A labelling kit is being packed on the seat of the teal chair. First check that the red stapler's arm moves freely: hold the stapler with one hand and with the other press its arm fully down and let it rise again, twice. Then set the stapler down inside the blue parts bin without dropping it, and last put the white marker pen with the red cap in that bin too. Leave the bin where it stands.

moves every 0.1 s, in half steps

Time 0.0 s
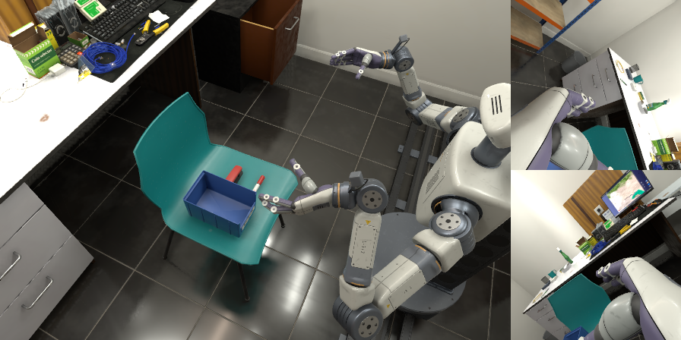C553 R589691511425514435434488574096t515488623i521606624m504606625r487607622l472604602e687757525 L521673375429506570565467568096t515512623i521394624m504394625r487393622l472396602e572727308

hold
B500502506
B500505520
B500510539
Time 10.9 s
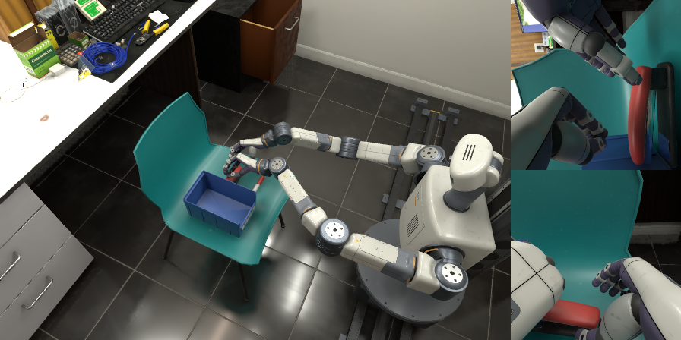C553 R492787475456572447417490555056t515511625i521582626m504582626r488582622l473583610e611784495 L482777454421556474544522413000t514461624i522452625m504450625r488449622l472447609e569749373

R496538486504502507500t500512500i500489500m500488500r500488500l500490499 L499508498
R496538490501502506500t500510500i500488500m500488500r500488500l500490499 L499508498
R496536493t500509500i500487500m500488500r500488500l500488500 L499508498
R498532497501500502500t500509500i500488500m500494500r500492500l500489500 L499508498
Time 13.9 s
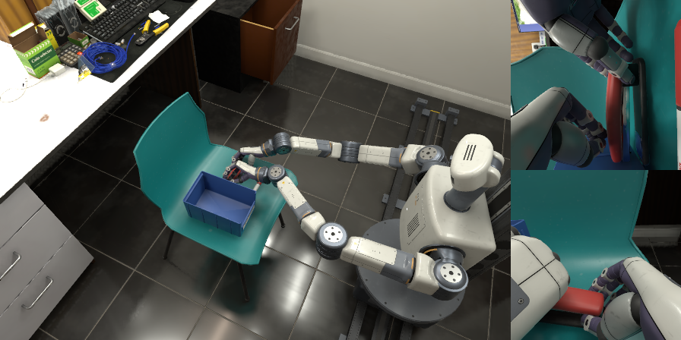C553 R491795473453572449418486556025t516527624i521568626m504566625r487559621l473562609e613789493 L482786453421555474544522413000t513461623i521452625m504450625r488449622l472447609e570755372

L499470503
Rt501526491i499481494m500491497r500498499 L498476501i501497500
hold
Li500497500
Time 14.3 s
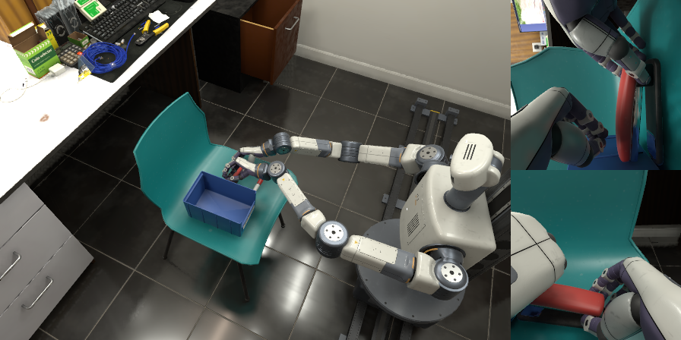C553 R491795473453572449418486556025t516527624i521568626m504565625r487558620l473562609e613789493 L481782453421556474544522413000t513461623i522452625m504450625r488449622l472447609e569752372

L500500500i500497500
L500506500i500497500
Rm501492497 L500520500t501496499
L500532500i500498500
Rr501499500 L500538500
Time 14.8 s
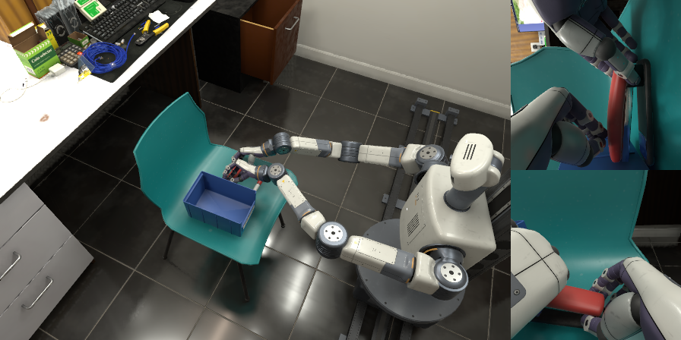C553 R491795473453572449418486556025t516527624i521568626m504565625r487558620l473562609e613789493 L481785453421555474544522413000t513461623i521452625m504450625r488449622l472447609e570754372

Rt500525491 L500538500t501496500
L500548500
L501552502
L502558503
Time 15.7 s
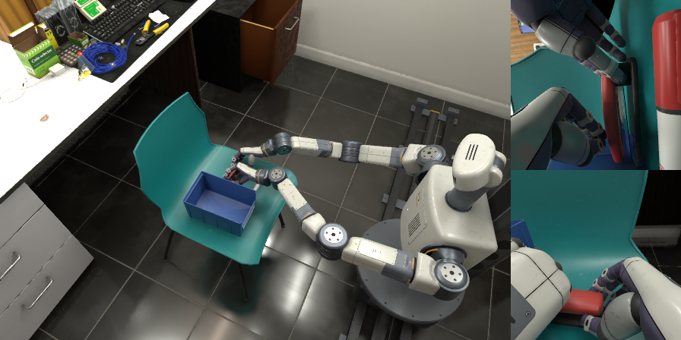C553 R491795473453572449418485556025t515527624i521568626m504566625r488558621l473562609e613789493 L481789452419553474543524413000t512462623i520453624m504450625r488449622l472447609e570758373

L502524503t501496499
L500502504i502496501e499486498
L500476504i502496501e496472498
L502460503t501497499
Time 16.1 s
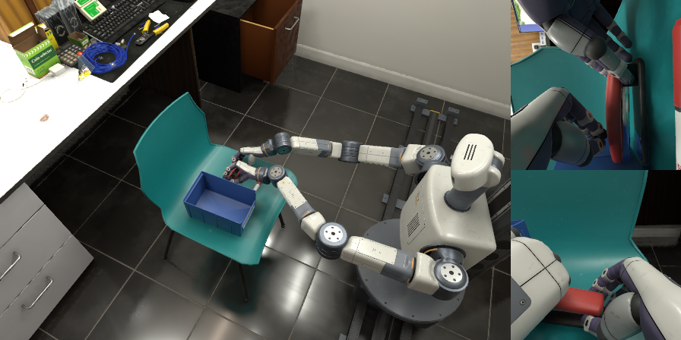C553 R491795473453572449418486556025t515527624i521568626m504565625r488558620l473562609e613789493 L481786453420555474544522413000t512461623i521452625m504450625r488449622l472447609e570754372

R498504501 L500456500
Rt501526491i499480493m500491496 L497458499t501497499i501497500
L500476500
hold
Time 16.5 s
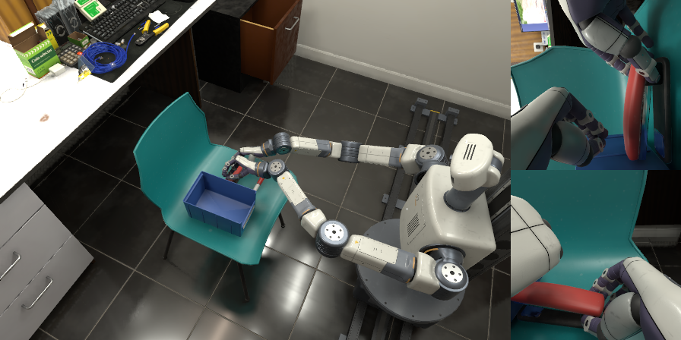C553 R491795473452572449418486556025t515527624i520567626m504565625r488558620l473562609e613789493 L481779453421556474544522413000t513461623i522452625m504450625r488449622l472447609e569750372

Rt501528490i500480493 Li500497500
Rt501529489 Li500497500
Rt501522493i500484495m500493497 L500498500i500496501
Rt500508498i499495499m500498499 L508480495t501504501i501488503m500494501r499494501l499494501
Rt500499500i499501500m500501500r500501500l500501500 L519458486t501516501i503479502m500482501r499482501l499485501
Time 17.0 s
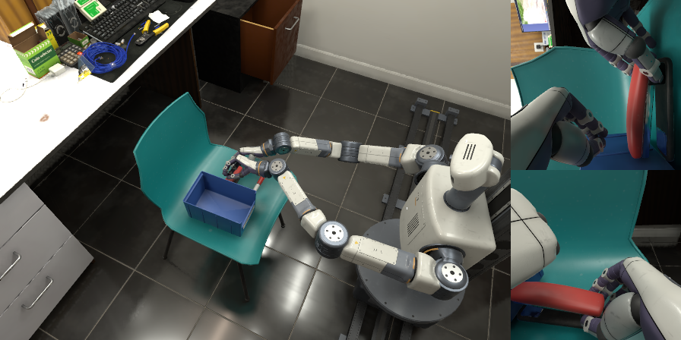C553 R491795473453572449418486556026t516526624i521568626m504565625r488557620l473562609e613789493 L483776452421556474544522413000t513462623i522448626m504447626r487446622l472444610e569750371

Rt500497500i499503500m500503500r500504500l500504500 L532434473t501524501i501471501m500477501r500478500l499479501
R499504498t500495500i500505500m500505500r500506500l500506500 L541420460501502497500i499478499m500483499e479454428
R496500493496496498500t499488500i500512499m500514500r500516501l499513501 L544418442501508497500i498487498m500488499r501490499l501490499e478446408
R492494486494494494500t499490500i501509499m500511500r500513501 L541428427501512497500t501504500r500494499l502493499
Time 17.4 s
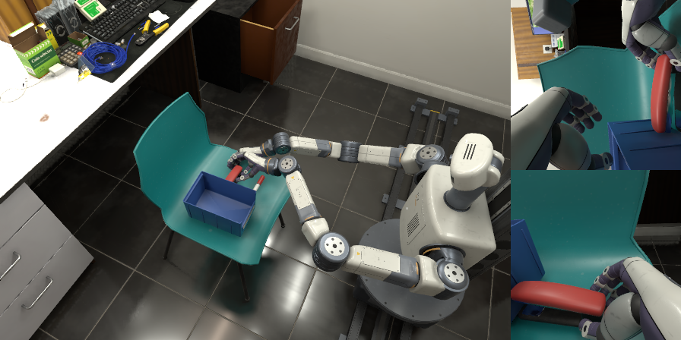C553 R490796472454571447417487555043t515518624i520576625m504575625r488568621l472572610e613789493 L491760443420556477541522411045t514484624i522423626m504425625r488426622l472425610e564741356

R489492483493492493500t500494500i501505500m500507500r500513501l500515499 L536448411502516496500t501501500r500496500l501495499
R488490481493490493500t500499500r499508500l500508499 L533458399502518496500
R488490481493490493500l500504499 L531466391502520496500t500499500
R487490480492490491500 L531470391501522494500t501499500i500501500e517486365
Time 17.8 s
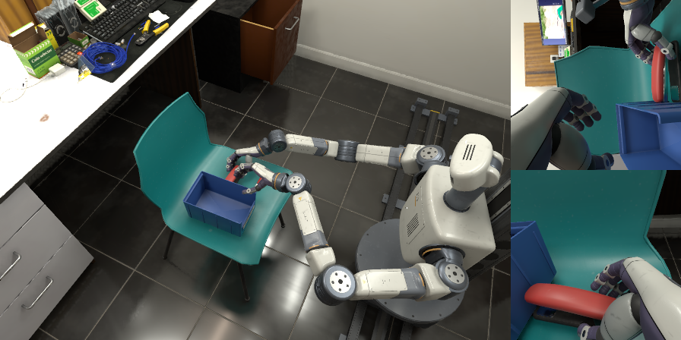C553 R488794468462571441413495550049t515515624i521579626m504579625r487579621l472582609e608785491 L498752423419558489529523407047t515484624i521422625m504423625r488422622l472421609e563737330

R487492480492490491500t500501500 L529470392503522493500e528486367
R488492481492490491500 L529470392503522493500e538486372
R488492481493492493500 L529472392503522493500e547490379
R488492481493492493500 L529470392501522494500e554494386
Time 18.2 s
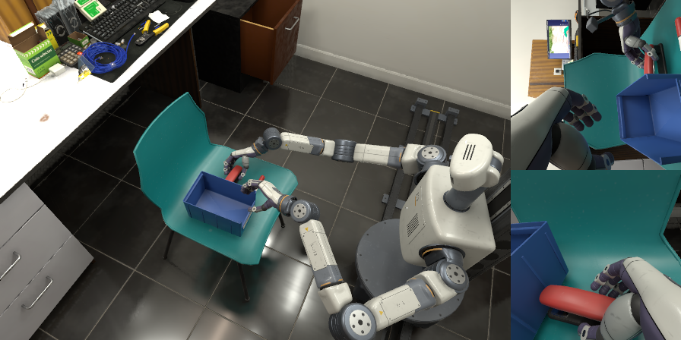C553 R486792464470569435410503544049t515515624i521579626m504579625r487579621l472581609e604780488 L504746402421561502516523404046t515484624i521423625m504423625r488422622l472421609e570735304

R488490481493492493500 L529470392504522495500e561496391
R491492482493492493500 L529470392504522495500e567496399
L527472393503522493500
R498500497499498498500 L528470395501522494500
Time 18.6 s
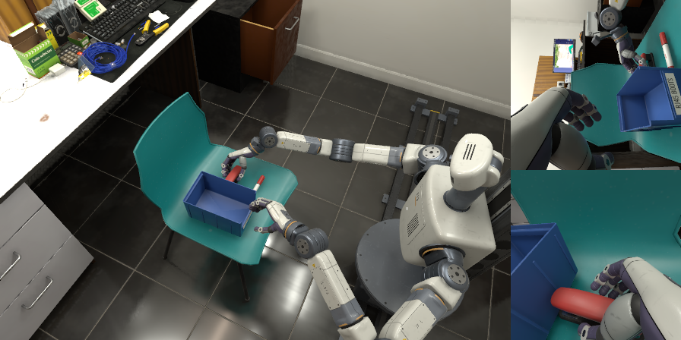C553 R485791461476568431408508540049t515515624i521579626m504579625r487579621l472581609e600776484 L510740381424563515501525403046t515484624i521423625m504423625r488422622l472421609e583734284

L524476410502518496500
L517482433502514496500
L507490462
L501496487
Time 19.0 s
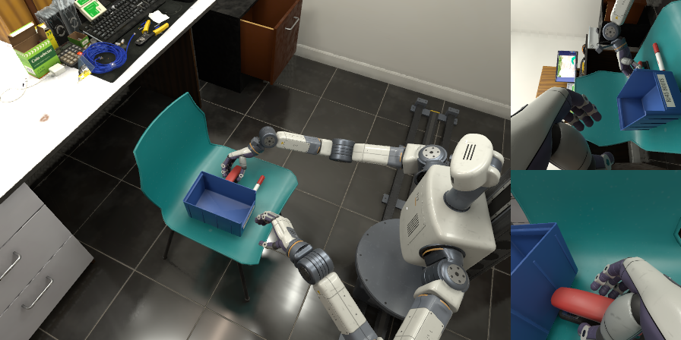C553 R485791461476568431408508539049t515515624i521579626m504579625r487579621l472581609e600776484 L514737370427564522494526404046t515484624i521423625m504423625r488422622l472421609e592737274

L499500498500500500500
hold
hold
Rt500512500i500487499m500489500r500488500l500486501
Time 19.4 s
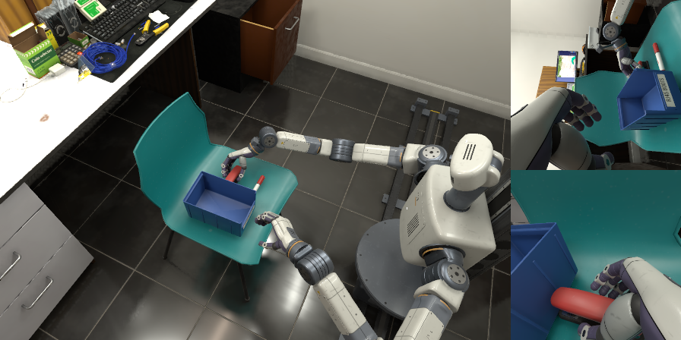C553 R485791461476568431408508539048t515516624i521578626m504578625r487579621l472581609e600776484 L514737370427564522494526404046t515484624i521423625m504423625r488422622l472421609e592737274

hold
Rt500511500i500488500m500488500r500488500
Rt500502500i500499500m500502500r500498500l501499500
R500500500501500502500t502519494i499491497m500500498
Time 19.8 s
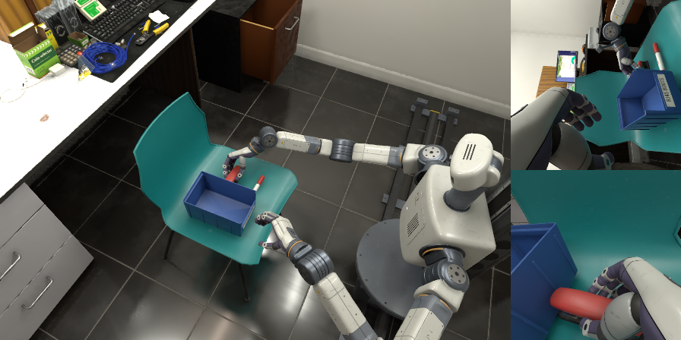C553 R485791461476568431408508539033t515523625i521571626m504570625r487567621l473569610e600776484 L514737370427564522494526404046t515484624i521423625m504423625r488422622l472421609e592737274

Rt504535486i499482494m500495497
R500500500503500501500t505541481i499477492m501491496
Rt505537483i499475492m501490497
R500500500t505539482i499471490m501486496r500496500l500496499
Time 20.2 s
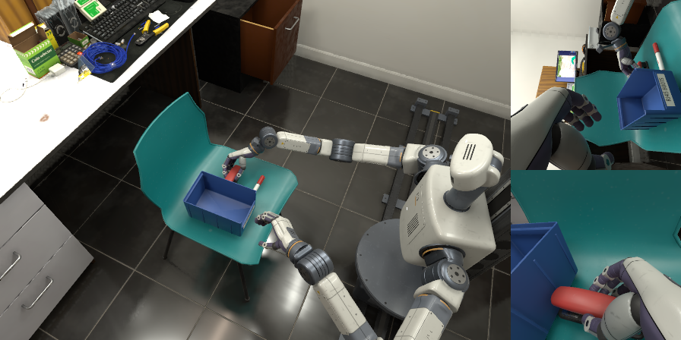C553 R485791461476569432408507540028t515528623i521572625m504571625r487568621l473571610e600776484 L514737370427564522494526404046t515484624i521423625m504423625r488422622l472421609e592737274

R500500500502500499500i499470490l500497499
R499496498507498496500
R498490497513498494500t505538482r501494498l500498500
R498484497519500493500t504537484i498472491m500488496
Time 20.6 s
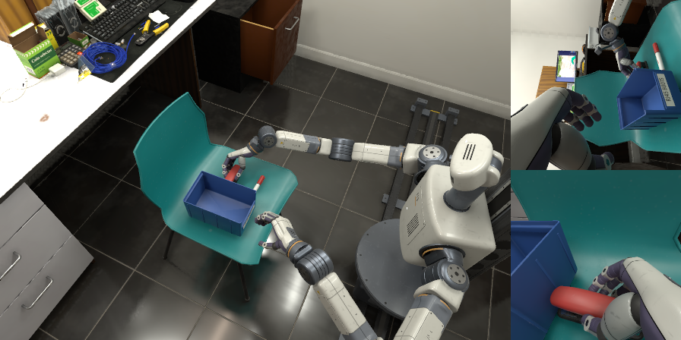C553 R485790461478573436408507539028t515527624i522571625m504569625r487565621l473569609e599774484 L514737370427564522494526404046t515484624i521423625m504423625r488422622l472421609e592737274

R499480498522500491500t504535485i498474491m500489496r501495499
R501476502520500490500t503534486i498475492m500490496r500497499
R501468506516500492500t503531488i499477493m501491497l500498500
R507454515506508499500t502530489
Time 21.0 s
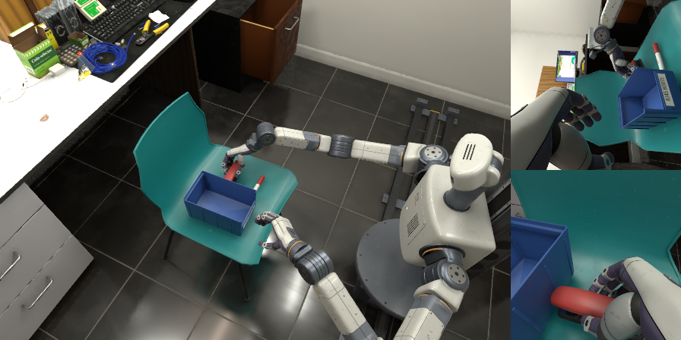C553 R485785462483582446409508541029t516527624i522571626m504569625r487564621l473568609e596767483 L514737370427564522494526404046t515484624i521423625m504423625r488422622l472421609e592737274

R512440519496518505500t502529489i499478493r500498500e511502521
R513440518494530509500t502528490i498479494m500492497
R510446508494534509500t502527490i498480494m500493497r500499500
R506448501494536509500r500498500 L500500500
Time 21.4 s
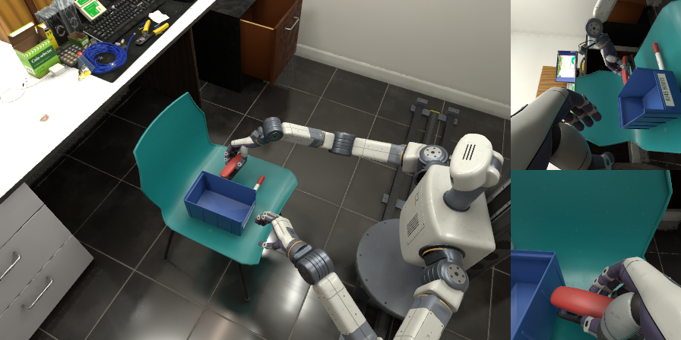C553 R487774465467578447419505558029t515526624i521571625m503569625r487564621l473567609e599768487 L514737370427564522494526404046t515484624i521423625m504423625r488422622l472421609e592737274

R506450501494536509500t502528490l501499500
R506448501492538510500t503530489i500478494m501492497
R507448500492538510500t503533487i500477493m501491497r500499500
R507452500494538509500i499477493r501500500e497476507
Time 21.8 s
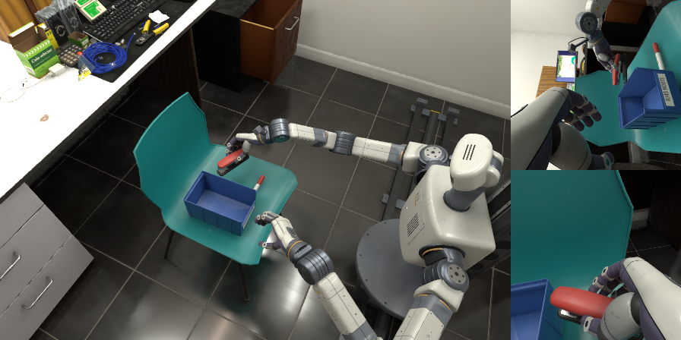C553 R487763465448573455437503578029t515526624i522570626m504569625r487564622l473568609e599768488 L514737370427564522494526404046t515484624i521423625m504423625r488422622l472421609e592737274

R510456501495536508500e496468509
R513460506497538507500t503531488i498478493e495466508
R518468505498538504500r500498499e496468505
R521476508499538503500e497466507
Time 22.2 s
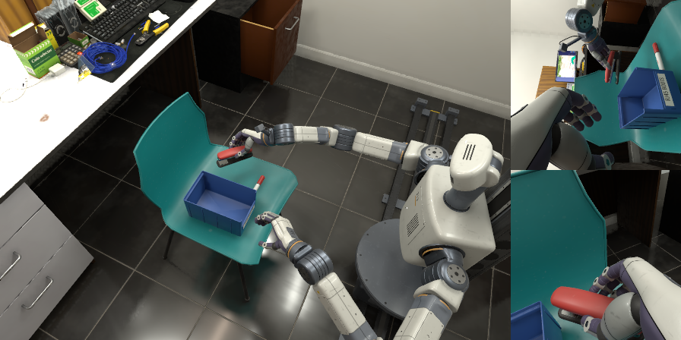C553 R489756467435570469460503591029t515526624i521571626m504569625r488564622l473567609e598761490 L514737370427564522494526404046t515484624i521423625m504423625r488422622l472421609e592737274

R525480510499538503500e496464505
R528484511501538502500e497466502
R527486509501536502500e494464499
R523490507500532500500e496466498
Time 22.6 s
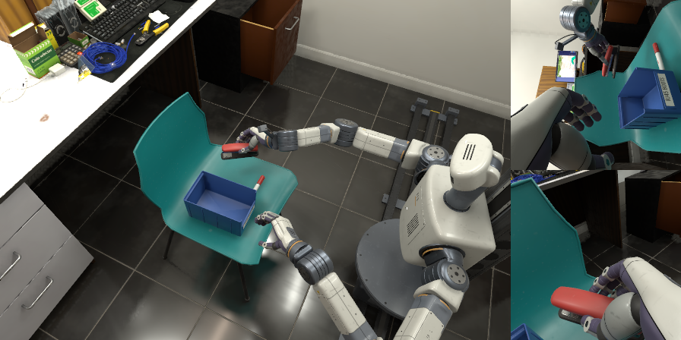C553 R495753469428569488485502599029t515526624i520571626m504569625r488564621l473567609e598755490 L514737370427564522494526404046t515484624i521423625m504423625r488422622l472421609e592737274

R516492507500524500500e495470496
R509496504502514499500t502530489m501492497r500498499l499499500e499480498
hold
hold
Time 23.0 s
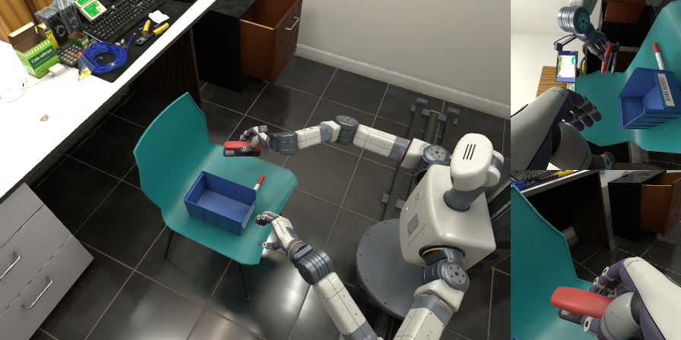C553 R496753470428569495494501600029t515526624i520570626m504569625r488564621l473567610e597750490 L514737370427564522494526404046t515484624i521423625m504423625r488422622l472421609e592737274

hold
R500498500 B501503500
Rl500498500 B503512500
B506526500
B510540500
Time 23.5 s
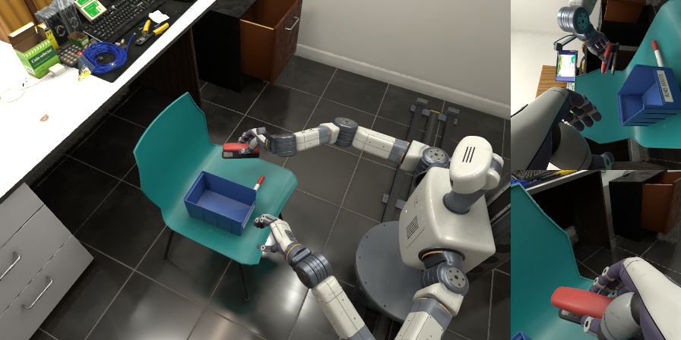C553 R494753466428569494494502600029t515526624i520570626m504569625r487564621l473567610e595750485 L512737366427564522494526404046t515484624i521423625m504423625r488422622l472421609e590737270

B513550500
B514558500
B515562500
B515561500
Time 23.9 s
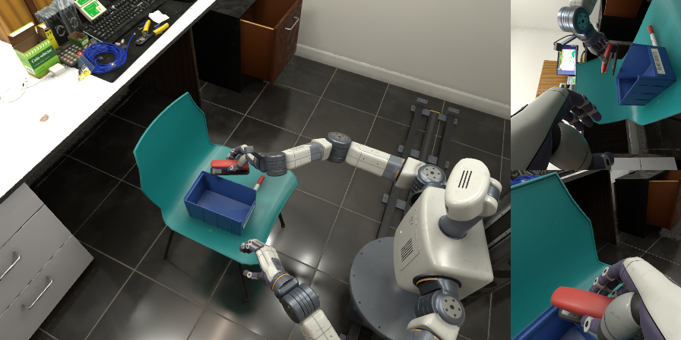C553 R483752444428569494493501600029t515526624i520570626m504569625r487564621l473567610e584750464 L501737344427564522494526404046t515484624i521423625m504423625r488422622l472421609e579737248

B514556500
B512549500
B510541500
B507528500
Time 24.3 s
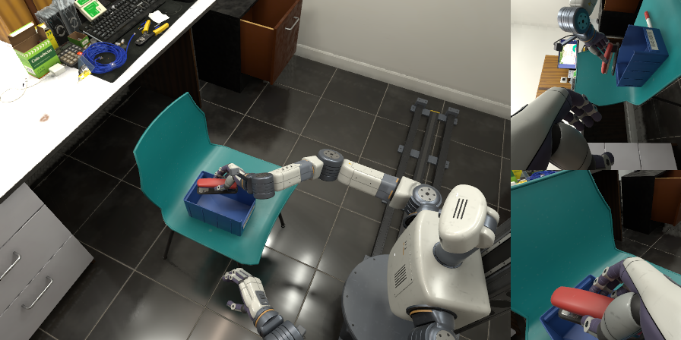C553 R474753424428569495494501600029t515526624i520570626m504569625r487564621l473567610e575750444 L491737324427564522494527404046t515484624i521423625m504423625r488422622l472421609e569737229

B503513500
hold
Rr500499500l501499499
hold
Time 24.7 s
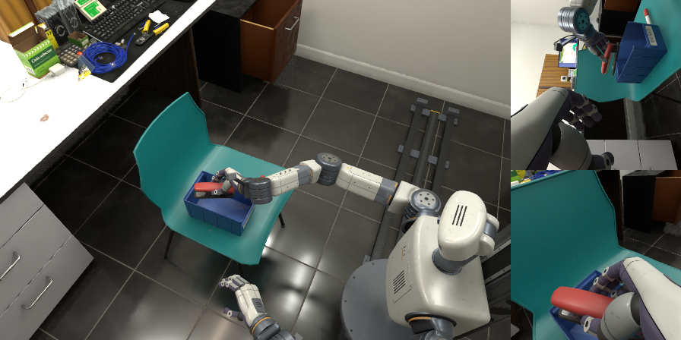C553 R472753422428569495494501600029t515526624i520570626m504569625r487564621l473567610e573750441 L490737321427564522494526404046t515484624i521423625m504423625r488422622l472421609e568737226

hold
hold
Rr500498500l500500501
hold
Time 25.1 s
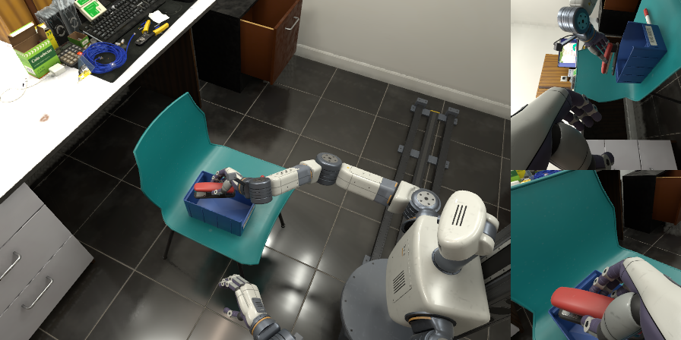C553 R472753422428569494494501600029t515526624i520570626m504569625r487564622l473568609e573750441 L490737321427564522494526404046t515484624i521423625m504423625r488422622l472421609e568737226

hold
R498524504497500499500r500499500l500498499e506498510
R494554506496502500500e511500517
R492584510494502501500e510500520
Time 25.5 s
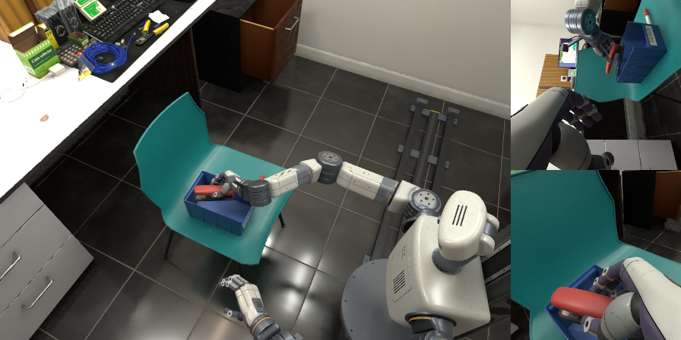C553 R471760422427569494494503600029t515526624i520570626m504569625r487564622l473567609e574750443 L490737321427564522494526404046t515484624i521423625m504423625r488422622l472421609e568737225

R491600508494502501500e513500520
R490606506e507506512
R490600506i500478493r500500499l499500500
R490582504
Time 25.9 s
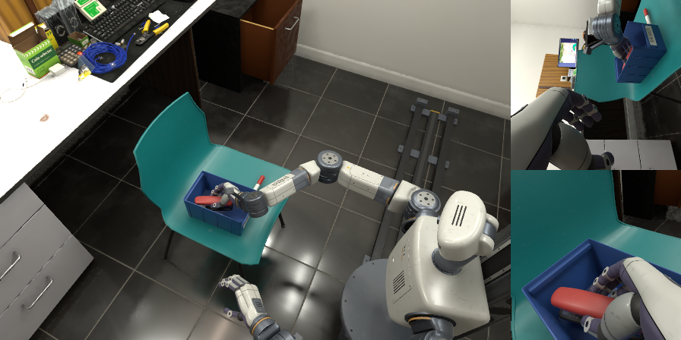C553 R469781424427568493495505600029t515526624i521570626m504569625r487564622l473568609e576752445 L490737321427564522494526404046t515484624i521423625m504423625r488422622l472421609e568737226

R492560503e500518496
R494542501t503530489i499479493r500497499l500499500e497502495
R495534503e498498497
R497520502
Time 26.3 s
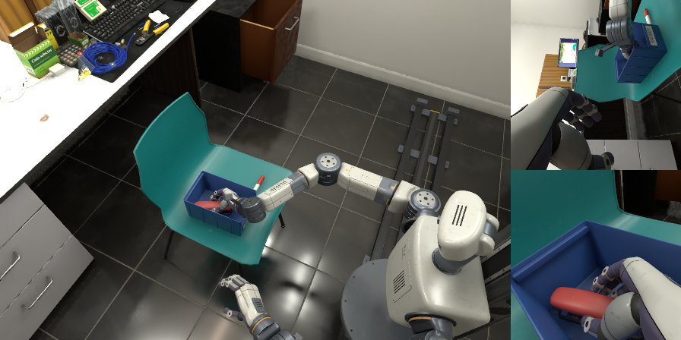C553 R468789424427568493495505600029t515526624i521570625m504568625r487564621l473568609e575755444 L490737321427564522494526404046t515484624i521423625m504423625r488422622l472421609e568737226

hold
Rt503532488i499478493m500491497
hold
Rt503533487m500491496
Rt501517495i499488497m500495498r500499500
R498506501t500499500i499500500m501500500r500499500l500499500
R498504501t500498500i500502500m501502500r500502500l500502500
R500502500t500496500i500504500m500505500r500505500l500505500
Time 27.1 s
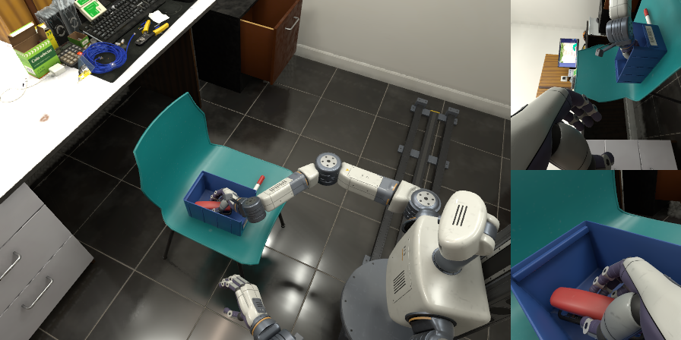C553 R468789424427568492495505600032t515523624i521571625m504569625r487564621l473568609e575754444 L490737321427564522494526404046t515484624i521423625m504423625r488422622l472421609e568737226

R502488499t500491500i500509500m500510500r500512500l500512500
R507464496t500490500i500508500m500507500r500512500l499510500
R511438495t500494500i500503500
R516422492t500499500i500499500
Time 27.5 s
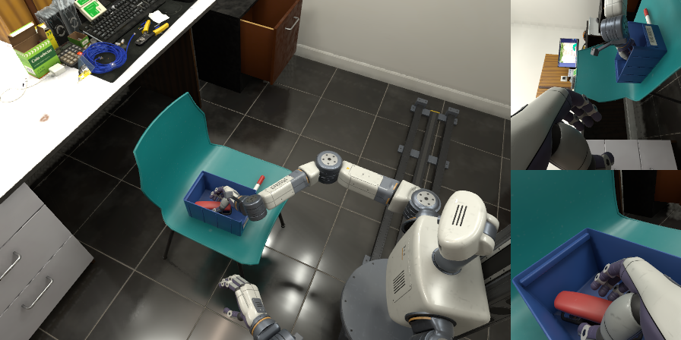C553 R469783424427568493495506600049t515515624i521580625m504577625r487577621l473579609e576751445 L490737321427564522494526404046t515484624i521423625m504423625r488422622l472421609e568737226

R519408493
R524400492
R531406504501492497500
R542424521502480496500
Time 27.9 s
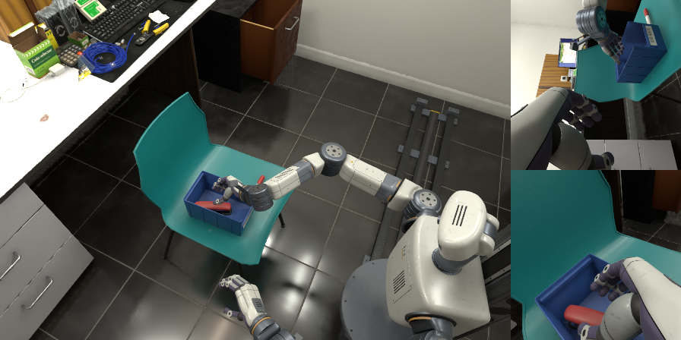C553 R474764423428568491493505600047t515516624i521578626m504577625r487578621l473579609e577742448 L490737321427564522494526404046t515484624i521423625m504423625r488422622l472421609e568737226

R548450539503470498500
R549470547505466497500
R543486546505468497500
R535490537503474498500
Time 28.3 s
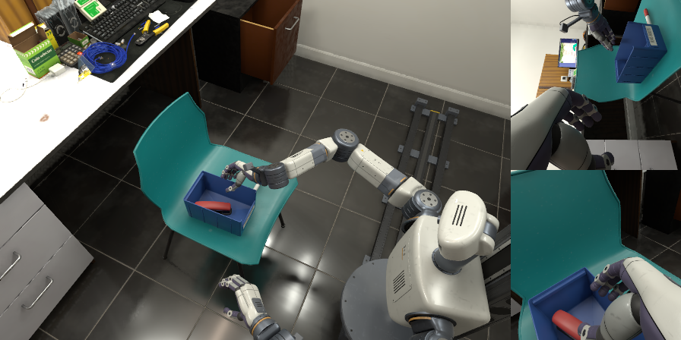C553 R483756431432571479472502596047t515516624i521578626m504577625r487578621l473579609e590740462 L490737321427564522494526404046t515484624i521423625m504423625r488422622l472421609e568737226

R522494524502482499500
R509498511
hold
hold
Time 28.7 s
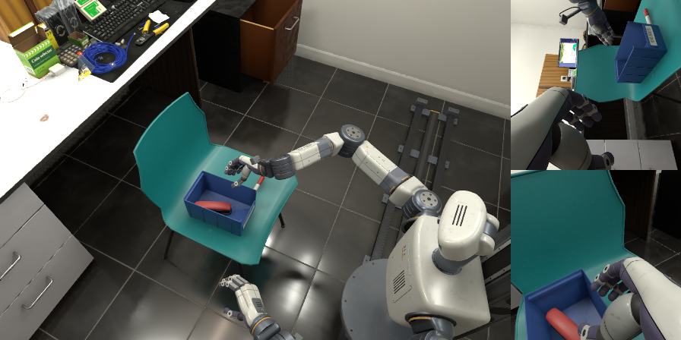C553 R486756434435571474464502593047t515516624i521578626m504577625r487578621l473579609e595740466 L490737321427564522494526404046t515484624i521423625m504423625r488422622l472421609e568737225

R500500500
hold
Rt500498501i499504501m500496499r501499500
Rt500489502i498513502m500480488r501487496l501494500
Rt500479501i496522500m501468468r502468477l504475492
Rt500476498i495522497m502473458r502465458l507460471
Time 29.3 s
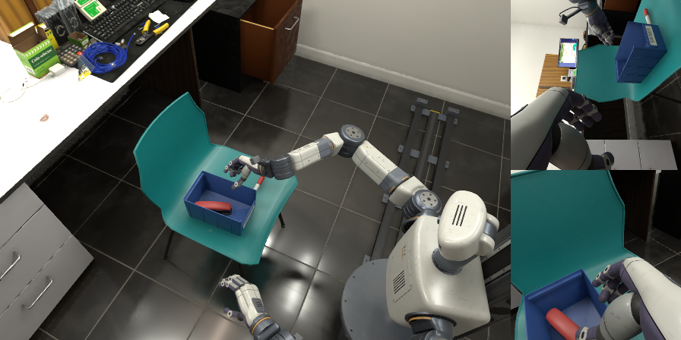C553 R486756434435571474464502593054t515505626i519591627m504557612r489563615l474571608e595740466 L490737321427564522494526404046t515484624i521423625m504423625r488422622l472421609e568737226

Rt500482497i496515496m502486466r500476454l505467456
Rr500492471l502484462
Rm500498493l500499480
Rm500500495r501500497l501500494
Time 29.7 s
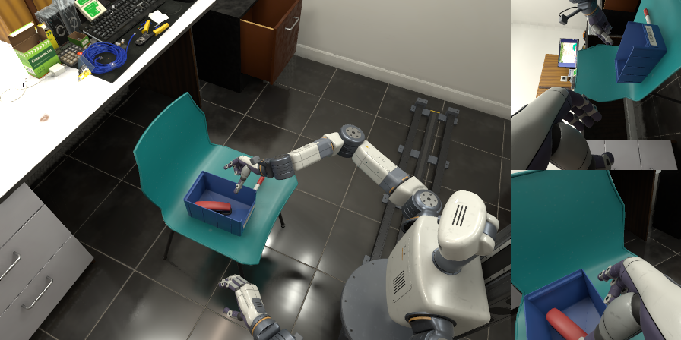C553 R486756434435571474465502593070t515488623i515603625m506543578r489539571l478538564e595740466 L490737321427564522494526404046t515484624i521423625m504423625r488422622l472421609e568737226

R501502502500498500500t500505502i499494501r501501495l501501496
R512506511499492498500t500512502i499488501
R524512527501486497500t500511501i500489500
R541518547503478498500t500512500l500500499
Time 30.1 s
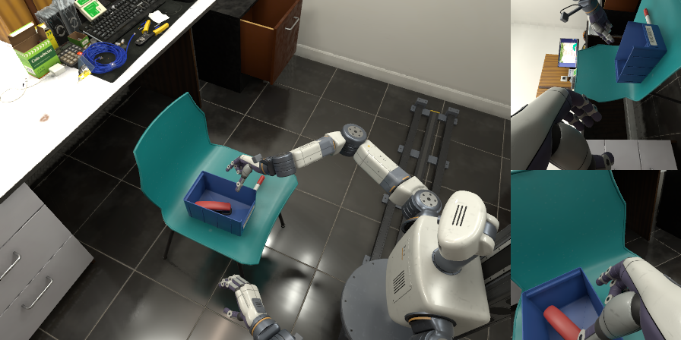C553 R489757436437572471460502592057t515496625i515591626m506544574r490540566l479539560e599741469 L490737321427564522494526404046t515484624i521423625m504423625r488422622l472421609e568737225

R551524555505470497500i500494499
R557528561505466497500i500496500
R557530561503464498500t500503498i500495500
R556538559502464496500t500501500i500495500
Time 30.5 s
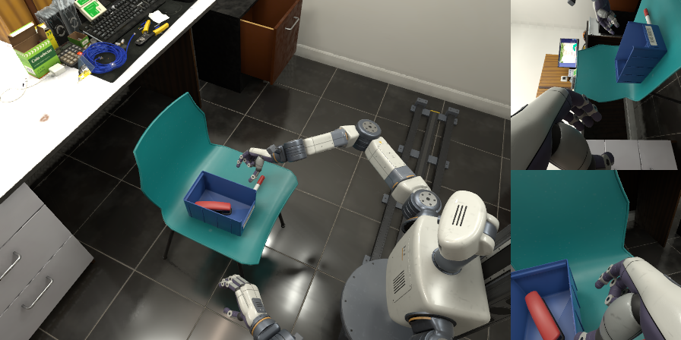C553 R500762447446574460440500580046t515504624i515586625m506544574r490540566l479539560e616745479 L490737321427564522494526404046t515484624i521423625m504423625r488422622l472421609e568737226

R548546555504466495500t501518500i502480498m500500498r500500498l500500498
R545558550505464497500t500506500i500495500m500500499r499500500l500500499
R540564546505466497500t501522497i502482497m500500498r500500498l500500498
R535574542505466497500t500495500i499511501m500500501r500500501l500500501
